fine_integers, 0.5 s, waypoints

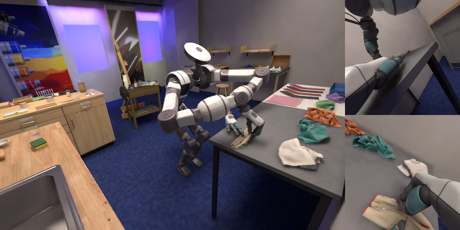R 744 -144 847, -14 11 -98, 99 6 -13, 0, tips 21 48 154, 31 61 155, 6 61 155. L 597 -119 747, 35 -24 -91, -75 51 -42, 35, tips 73 -128 92, 38 -177 119, 6 -190 125. Base. Camera 1107 -1068 1407, -72 57 -41, 65 76 -8
74356,-14386,84655,-20416,-21538,212,0,2109,4767,15384,3064,6140,15457,585,6069,15481,59740,-11902,74726,-13538,25500,-5660,3520,7290,-12788,9187,3780,-17702,11928,639,-18995,12515,0,0,0

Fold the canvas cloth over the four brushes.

75653,-14466,83614,-20434,-21532,188,0,2306,6720,14681,2916,4940,14994,628,5519,15205,60360,-12165,74687,-13919,25245,-5566,3455,7264,-12799,9191,3774,-17666,12025,609,-18933,12588,0,-1,0
